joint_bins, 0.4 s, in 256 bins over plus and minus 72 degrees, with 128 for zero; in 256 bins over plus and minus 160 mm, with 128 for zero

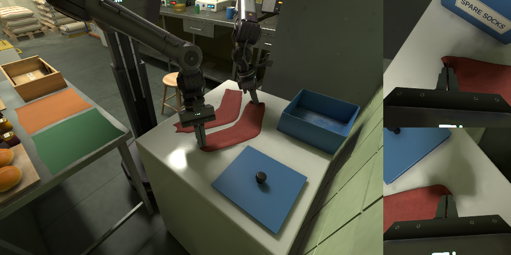R joints 87 -2 -126 69 -54 -17 5, 577 -6 17, 42 -10 -90, -34 -94 -6, 2. L joints 76 55 -107 96 -52 -35 -17, 522 328 17, 37 22 -90, 61 -79 5, 2. Torso joints 818. Base. Camera 921 -270 478, -62 41 -67, 57 82 -4

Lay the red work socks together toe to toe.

134 133 132 141 121 126 134 0 132 134 131 139 118 126 134 0 128 128 128 128
